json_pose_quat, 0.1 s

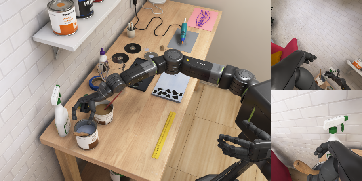R 725 -391 1075, 51 55 -66, 72 -69 -2, 56, tips 15 11 125, 24 82 126, 6 82 125, -10 40 66, -21 39 60. L 333 72 1369, 26 -94 -21, -96 -24 -11, 96, tips 15 12 123, 21 -106 124, 4 -106 125, -13 -107 122, -28 -104 102. Camera 815 420 2055, -28 -64 -71, -92 39 1
{"right": {"position": [0.725, -0.391, 1.075], "rotation": [0.169, -0.841, -0.354, -0.373], "gripper": 0.056, "thumb": [0.015, 0.011, 0.125], "index": [0.024, 0.082, 0.126], "middle": [0.006, 0.082, 0.125], "ring": [-0.010, 0.040, 0.066], "little": [-0.021, 0.039, 0.060]}, "left": {"position": [0.333, 0.072, 1.369], "rotation": [0.350, 0.591, -0.507, 0.520], "gripper": 0.096, "thumb": [0.015, 0.012, 0.123], "index": [0.021, -0.106, 0.124], "middle": [0.004, -0.106, 0.125], "ring": [-0.013, -0.107, 0.122], "little": [-0.028, -0.104, 0.102]}}

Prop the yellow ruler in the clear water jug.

{"right": {"position": [0.726, -0.389, 1.074], "rotation": [0.169, -0.841, -0.355, -0.372], "index": [0.024, 0.081, 0.126], "ring": [-0.010, 0.040, 0.065], "little": [-0.021, 0.039, 0.059]}, "left": {"position": [0.335, 0.073, 1.368]}}
